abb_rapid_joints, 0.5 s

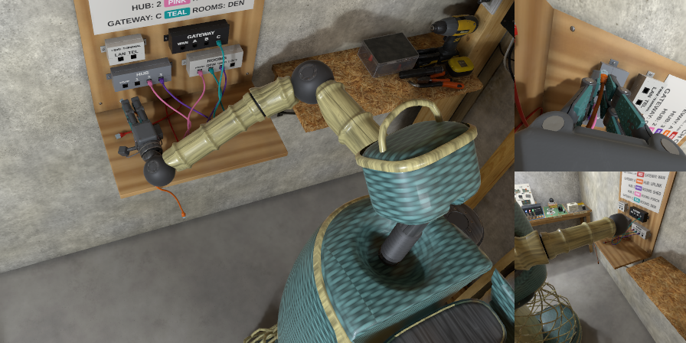R joints 90 0 62 90 -3 94 25, 855 231 1017, 100 -3 9, -9 5 99, 12. Torso joints 694. Base. Camera -175 522 2260, 45 -35 -82, -46 -88 12
MoveAbsJ [90.2,-0.5,61.6,89.8,-3.3,93.9,25.3], vmax, fine, tool0;
g_MoveTo 11.6;
Set_torso [693.7];
Set_base [0.0,0.0,0.0];

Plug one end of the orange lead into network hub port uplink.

MoveAbsJ [102.5,-8.0,46.8,90.9,7.0,94.3,-12.3], vmax, fine, tool0;
g_MoveTo 0.2;
